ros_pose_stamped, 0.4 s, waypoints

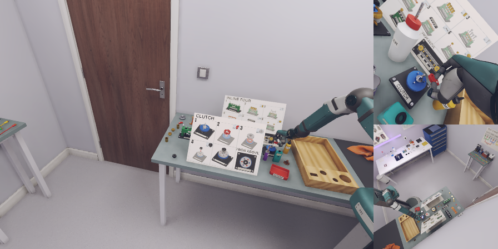R 135 -650 72, 1 -9 -100, 8 -99 9, 4, tips 17 31 107, 19 55 109, 6 46 63. Base. Camera 772 364 859, -3 -83 -55, -100 0 6
pose: {position: {x: 0.1346, y: -0.6500, z: 0.0720}, orientation: {x: 0.998, y: 0.041, z: 0.006, w: 0.044}}
gripper: {position: 0.0039}
thumb: {thumb_x: 0.0171, thumb_y: 0.0312, thumb_z: 0.1073}
index: {index_x: 0.0187, index_y: 0.0548, index_z: 0.1090}
middle: {middle_x: 0.0063, middle_y: 0.0455, middle_z: 0.0625}
base: {forward: 0.0000, left: 0.0000, turn_left: 0.000}

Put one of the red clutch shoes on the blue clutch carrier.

pose: {position: {x: 0.1344, y: -0.6501, z: 0.0481}, orientation: {x: 0.998, y: 0.047, z: 0.000, w: 0.040}}
gripper: {position: 0.0000}
thumb: {thumb_x: 0.0171, thumb_y: 0.0357, thumb_z: 0.1033}
index: {index_x: 0.0210, index_y: 0.0438, index_z: 0.1017}
middle: {middle_x: 0.0063, middle_y: 0.0446, middle_z: 0.0632}
base: {forward: -0.0004, left: 0.0000, turn_left: -0.001}
